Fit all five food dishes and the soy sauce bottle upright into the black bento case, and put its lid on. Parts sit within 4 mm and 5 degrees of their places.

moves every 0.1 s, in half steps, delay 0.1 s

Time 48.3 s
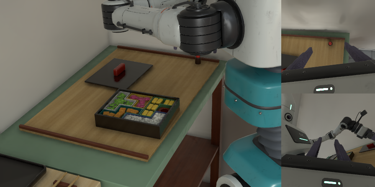C529 R583621573410461483460563566051e659663513 L540668632504588548599504483127e481605550

L509512518
L500506502
L498504498500500500500
hold
hold
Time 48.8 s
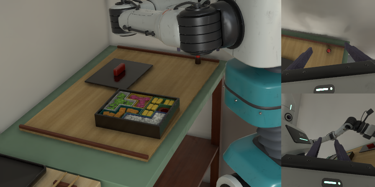C529 R583621573410461483460563566051e659663513 L542671637505586551600500490127e484608551

hold
L500506498500500500460
L498514498500500500460
L498518498500500500460
L500518500
L500514500500500500460
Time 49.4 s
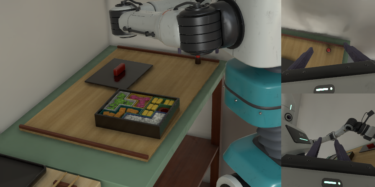C529 R583621573410461483460563566051e659663513 L542673637505586551600500490111e484609551

L500510500500500500465
hold
hold
hold
hold
